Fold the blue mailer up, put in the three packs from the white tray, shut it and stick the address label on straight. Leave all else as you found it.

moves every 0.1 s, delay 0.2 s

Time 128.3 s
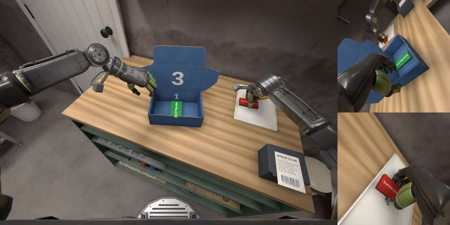C551 R605631375521598495525499597043t516517624i521576625m504575625r487571622l473572610e612583280 L475605360510597523401508510040t514481624i521426625m504426625r487425622l473423609e395556299 E500552

R484474489500487500500
R481482488500484500500r500498499
R480487487500482500500
R480490487500482500500
R480491487500482501500
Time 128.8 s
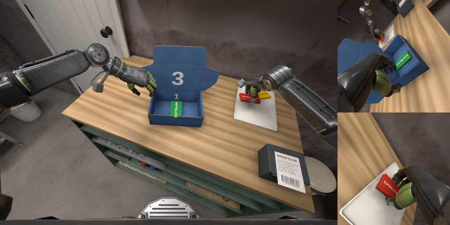C551 R598620371522598499506499600043t516517624i521576625m504575626r487570622l473572610e616579277 L475605360510597524401508510040t514481624i521426625m504426625r487425622l473423609e395556299 E500552

R480491487500482501500e507492494
R481491487500483500500
R480491487500483500500
R480490488500482500500
R480490488500482500500
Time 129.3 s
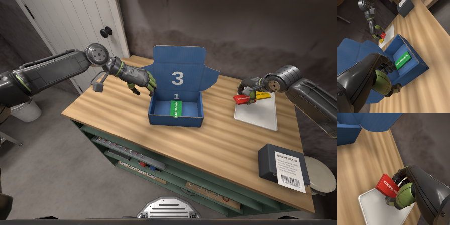C551 R586615364521598507469499595043t516517624i521576625m504575625r487570621l473572610e621575271 L475605360510597523401508510040t514481624i521426625m504426625r487425622l473423609e395556299 E500552

R480490488500483500500
R479491488499483500500
R478492489499482501500
R475493490500482501500
R472493493500483500500
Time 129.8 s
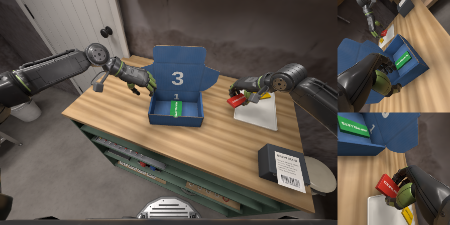C551 R576611359518598513442500582043t516517624i521576625m504575625r487570621l473572610e622573271 L475605360510597524401508510040t514481624i521426625m504426625r487425622l473423609e395556299 E500552

R468494496500482500500
R465496499500482500500
R462498501500483500500
R460498503500483500500
R460498503500482500500
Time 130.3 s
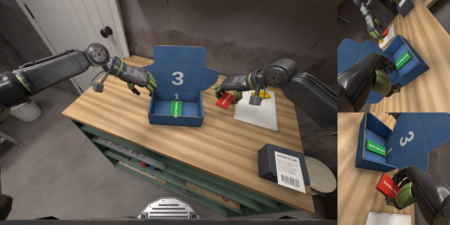C551 R560609357512598518418500557043t516517624i521576625m504575625r487570621l473572610e618575277 L475605360510597524401508510040t514481624i521426625m504426625r487425622l473423609e395556299 E500552

R460498503500482500500
R460498503500483500500
R458498503500483500500e472500526
R455499504500484500500
R453501505500488500500
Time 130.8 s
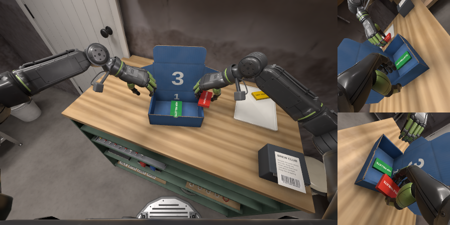C551 R536608359506598521403501524043t516517624i521576625m504575625r487570621l473572610e603578293 L475605360510597523401508510040t514481624i521426625m504426625r487425622l473423609e395556299 E500552

R453503506500492501500
R461503505
R473502503501499500500
R487500501
hold
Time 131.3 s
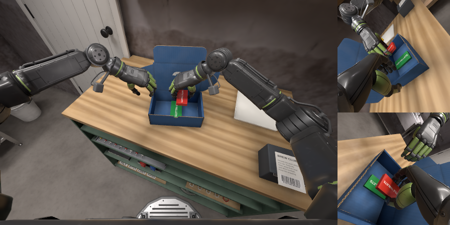C551 R514610362502598520400500507043t516517624i521576625m504575625r487570621l473572610e589579302 L475605360510597523401508510040t514481624i521426625m504426625r487425622l473423609e396556299 E500552

R501499499
hold
R501502499t498511499m499494499r501499500
R501517499
R501533499
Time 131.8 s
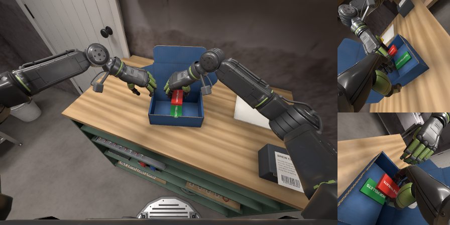C551 R510610363502598521400500507043t516517624i521576625m504575625r487570621l473572610e586579304 L475605360510597524401508510040t514481624i521426625m504426625r487425622l473423609e395556299 E500552

R500538498
R500534499
R501525499t501512498
R500515499t500509499i500496500m500496499
R500506498t500503500i500499500m500499500r500499500
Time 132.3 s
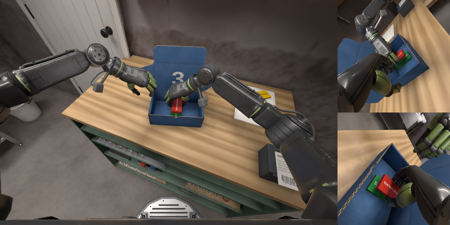C551 R510626363502598521400501507043t515517625i521575625m503575626r488570621l473572610e585586301 L475605360510597524401508510040t514481624i521426625m504426625r487425622l473423609e395556299 E500552

Rt499499500i500501500m500501500r500501500l500501500
R501500499t499497500i500503500m500503500r500504500l500504500
Rt499495500i500505500m500505500r500506500l500506500
Rt500493500i500508500m500508500r500512501l500513500
Rt500496500i500505500r500513500
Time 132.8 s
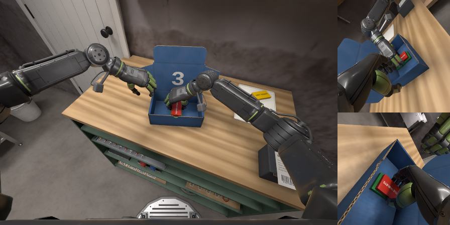C551 R510630363502598522400500507047t515515625i521577625m503577626r488571621l473573610e584588300 L475605360510597524401508510040t514481624i521426625m504426625r487425622l473423609e395556299 E500552

Rm501503499r500508500
hold
hold
Rr500499500
hold
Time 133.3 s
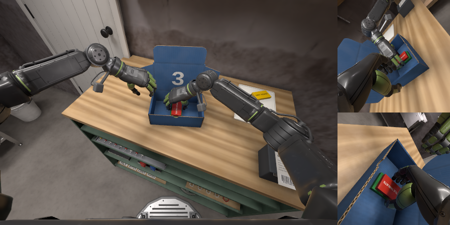C551 R510630363502598521400500507059t514509625i521584625m504584625r488584621l473586610e584588300 L475605360510597524401508510040t514481624i521426625m504426625r487425622l473423609e395556299 E500552

hold
R501487499
R502474499
R505467497e507484506
R510466495499500501500
R519468494
R527472493
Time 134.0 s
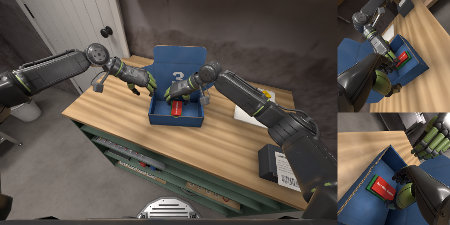C551 R512620363502598521400500507059t514509625i521584625m504584625r488584621l473586610e586584301 L475605360510597523401508510040t514481624i521426625m504426625r487425622l473423609e395556299 E500552

R534480493
R538487494500501500500
R542494494500508500500
R544498494500514500500
R544500495500517500500
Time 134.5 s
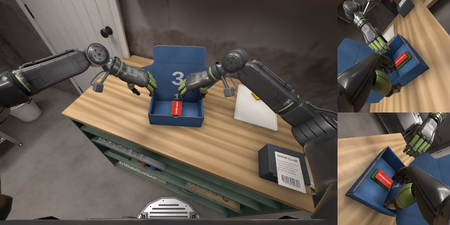C551 R529608360501598521400499509059t514509625i521584625m504584625r488584621l473586610e598579297 L475605360510597524401508510040t514481624i521426625m504426625r487425622l473423609e395556299 E500552

R544500495499517500500
R544499495499517499500
R543499496500517499500
R543500497500517500500
R544501500500517500500e518490478
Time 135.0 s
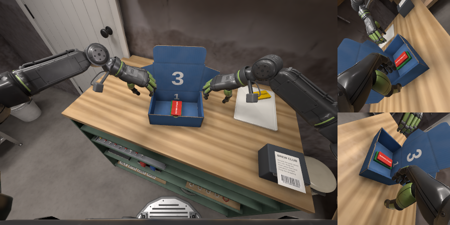C551 R553608357508598519408500540059t514509625i521584625m504584625r488584621l473586610e613577283 L475605360510597524401508510040t514481624i521426625m504426625r487425622l473423609e395556299 E500552

R544503505500517500500e514490483
R544505511500517500500
R543507517500516500500
R541508522500516499500
R540509524500515499500
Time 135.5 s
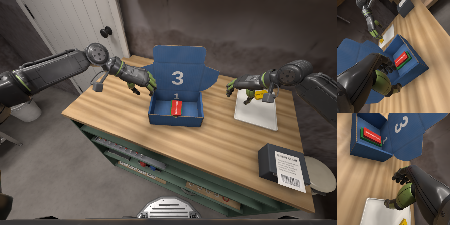C551 R580611361514598515428499569059t514509625i521584625m504584625r488584621l473586610e622572271 L475605360510597524401508510040t514481624i521426625m504426625r487425622l473423609e395556299 E500552

R539508525500515500500
R539508525500515500500
R539509525501515499500
R539509525501515499500
R539509525500515499500
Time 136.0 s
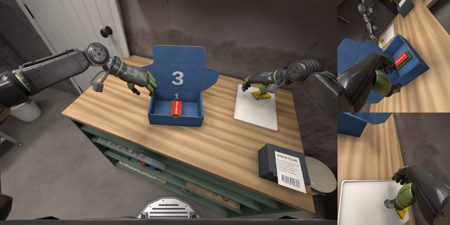C551 R601616374517598510449500586059t514509625i521584625m504584625r488584621l473586610e620573275 L475605360510597524401508510040t514481624i521426625m504426625r487425622l473423609e395556299 E500552

R539508526500515499500
R537508525501514499500t501499500i500501500m500501500r500502500l500501500
R531506520501511499500
R521503514501508499500
R510500507501504499500
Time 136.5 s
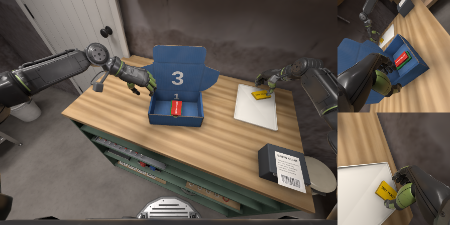C551 R623622387519598505474500597060t515509625i521584625m504584625r488585621l473587610e611574286 L475605360510597524401508510040t514481624i521426625m504426625r487425622l473423609e395556299 E500552

hold
hold
hold
hold
hold
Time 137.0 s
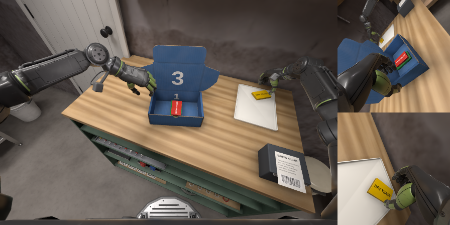C551 R628623390520598504479500598061t515509625i521585625m504585625r488586621l473588610e607572292 L475605360510597524401508510040t514481624i521426625m504426625r487425622l473423609e395556299 E500552

R498498498
R497497498
hold
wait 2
R499514497500501500500
R500527496
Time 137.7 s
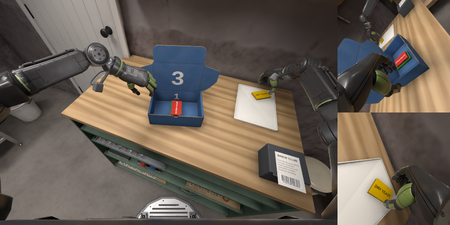C551 R627622390520598504479500598061t515509625i521585625m504585625r488586621l473588610e607572292 L475605360510597524401508510040t514481624i521426625m504426625r487425622l473423609e395556299 E500552

R500526497
R499517498
R498508498
R499501498
hold
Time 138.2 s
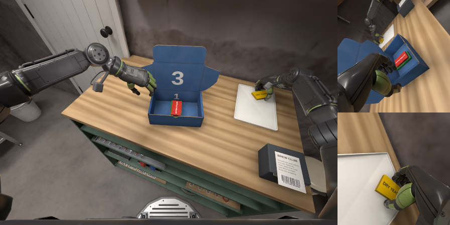C551 R627633389520598504480500598060t515509625i521584625m504585625r488586621l473588610e605576292 L475605360510597523401508510040t514481624i521426625m504426625r487425622l473423609e395556299 E500552

Rt500504499i500495500m500495500r500495500l500496500
hold
Rt500505500m500495500r500495500
Rt500505500i500495500m500495500r500495500l499497499
Ri500495500m500495500r500495500
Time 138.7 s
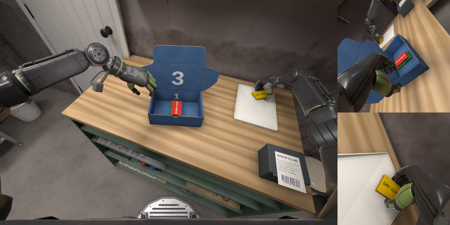C551 R627633390520598505480499598054t515512624i521583625m504580625r488581621l473584610e605577292 L475605360510597524401508510040t514481624i521426625m504426625r487425622l473423609e395556299 E500552

Rt500499500i500495500m500501500r500495500l500496500
Ri500495500m500501500r500495500l500494500
Rr500495500l500494500
Ri500495500r500495500l500495500
Rr500495500l500494500
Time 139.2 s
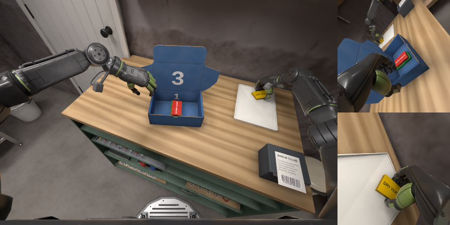C551 R627633390520598505480499598051t515513624i521578625m504579625r488574622l473577609e605577292 L475605360510597524401508510040t514481624i521426625m504426625r487425622l473423609e395556299 E500552

Rt500502500i501500500r500501500l500501500
Rt500508500i500499500m500498500l500502500
Rt500512499i500496499m500497499
Rt500513498i500494499
Ri500493499r500498500
Rt500511499i500491499m500496500r500496500l500499500
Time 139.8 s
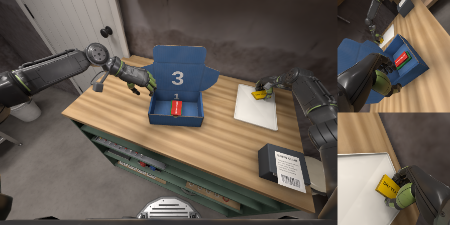C551 R627633390520598505480499598048t516515624i521578625m504578625r488574622l473574609e605577292 L475605360510597524401508510040t514481624i521426625m504426625r487425622l473423609e395556299 E500552

hold
hold
hold
R499491498
R498482497
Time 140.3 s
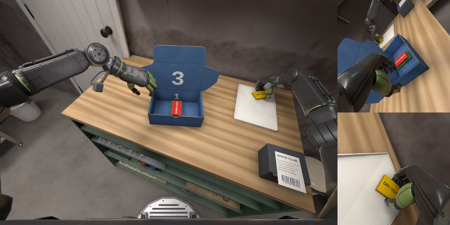C551 R627633390520598505480499598047t516514624i521576625m504577625r487572622l473574609e605577292 L475605360510597524401508510040t514481624i521426625m504426625r487425622l473423609e395556299 E500552

R491472493500497500500e514491491
R482467487500493500500
R470472480500488500500
R460482474500485500500
R455486472500483500500
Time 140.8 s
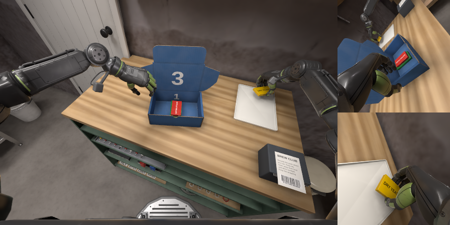C551 R622622386520598506473500596047t516514624i521576625m504577625r488571622l473574609e611574287 L475605360510597524401508510040t514481624i521426625m504426625r487425622l473423609e395556299 E500552

R455487471499482501500
R455487471499482501500
R454487472500482501500
R454487472500482500500
R455488472500482500500
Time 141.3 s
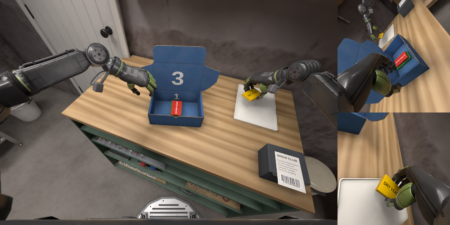C551 R598615372518598512443500582047t516514624i521576625m504577625r488571622l473574609e620574275 L475605360510597523401508510040t514481624i521426625m504426625r487425622l473423609e395556299 E500552

R454488473500482501500e502497498
R454488475499482501500e499498503
R451490482499482501500e493502512
R448493490500482500500
R447495498500482500500
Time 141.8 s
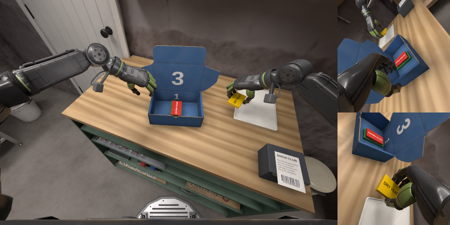C551 R573609358512598517419500559047t516514624i521576625m504577625r488571622l473574609e622573272 L475605360510597524401508510040t514481624i521426625m504426625r487425622l473423609e395556299 E500552

R447496503500482500500
R447497505500483501500
R447497505500483501500
R448498505500484500500
R448498505501485500500
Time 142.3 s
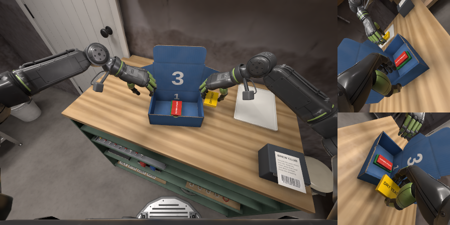C551 R544608359506598519404500529047t516514624i521576625m504577625r488571622l473574609e611577286 L475605360510597523401508510040t514481624i521426625m504426625r487425622l473423609e395556299 E500552

R448501505501489500500
R450503506500493500500
R460503506
R472502504
R486501501
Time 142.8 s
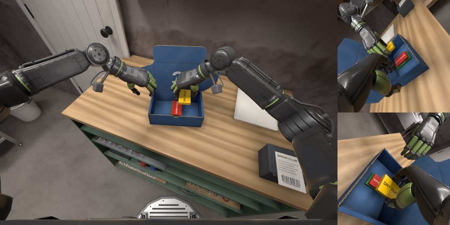C551 R516609363502598520400500507047t516514624i521576625m504577625r488571622l473574609e591579301 L475605360510597524401508510040t514481624i521426625m504426625r487425622l473423609e395556299 E500552

hold
hold
hold
hold
R501499500
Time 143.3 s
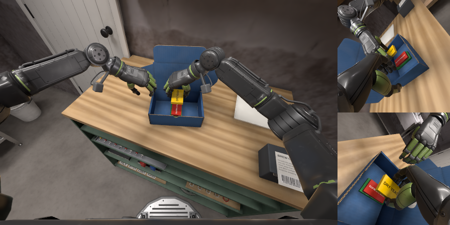C551 R510610364502598520400500508047t516514624i521576625m504577625r488571622l473574609e585579304 L475605360510597524401508510040t514481624i521426625m504426625r487425622l473423609e395556299 E500552

R502499500
R502499499t499513498i500493499m500498499
hold
hold
R500515499
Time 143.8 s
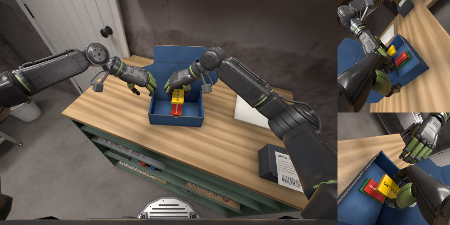C551 R511610364502598520400500508047t515515624i521576625m504577625r488571622l473574609e585579304 L475605360510597524401508510040t514481624i521426625m504426625r487425622l473423609e395556299 E500552

R499530499e499511495
R499533499
R500526499
R500520498
R501512498t500509499i500495499
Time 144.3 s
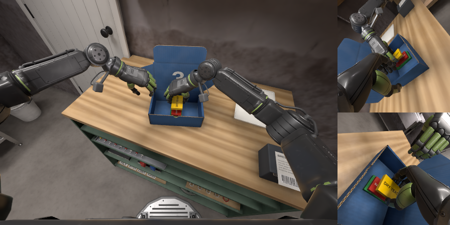C551 R510621364502598520400500508047t515515624i521576625m504577625r488572622l473574609e585583302 L475605360510597524401508510040t514481624i521426625m504426625r487425622l473423609e395556299 E500552

R501505499t500503500i500498500m500499500r500499500
Rt500499500i500501500m500501500r500501500l500501500
Rt500497500i500503500m500504500r500504500l500504500
Rt500495500i500505500m500505500r500506500l500506500
R500499499t500492500i500509500m500508500r500514500l500512500
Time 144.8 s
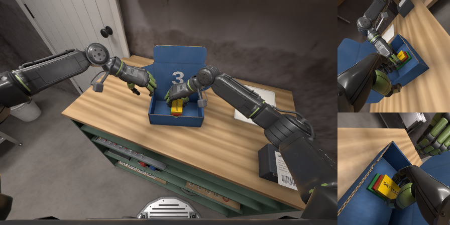C551 R511626364502598520400500508050t515513624i521578625m504578625r488572622l473574609e584586301 L475605360510597524401508510040t514481624i521426625m504426625r487425622l473423609e395556299 E500552

Rt500495500i500507500r500513500
Rt500498500r500508500
hold
hold
R501484497l500501500
R504469495501500500500
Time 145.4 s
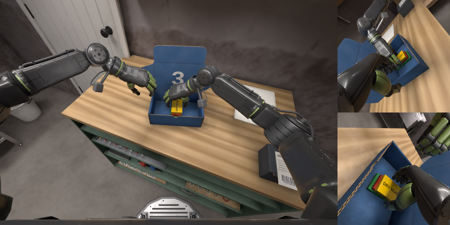C551 R510626364502598520400500508065t515506624i521587625m504587625r487587622l473587609e584586301 L475605360510597524401508510040t514481624i521426625m504426625r487425622l473423609e395556299 E500552

R514463493
R527466490l500501500
R538474491
R544483492500500501500t500501500i500499500r500498500l500498500
R536489490500502503500t500506500i500497500m500499500l500498500
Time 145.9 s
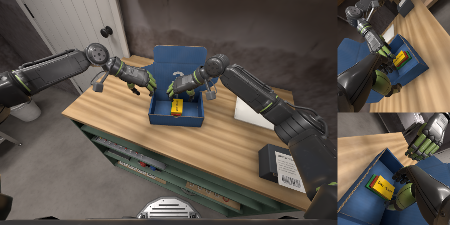C551 R517612361502598521400500508065t515506624i521587625m504587625r487587622l473589609e591581300 L475605360510597524401508510040t514481624i521426625m504426625r487425622l473423609e396556299 E500552

R525490488500504504500t500505500i500496500m500496500r500496500l500497500
R520490488500505505500i500498500m500498500
R519491488500505505500i500498500m500497500
R519491487500506505500t500504500i500497500m500499500e521495481
R518491487501506505500t500503500i500496500m500496500r500497500l500497500
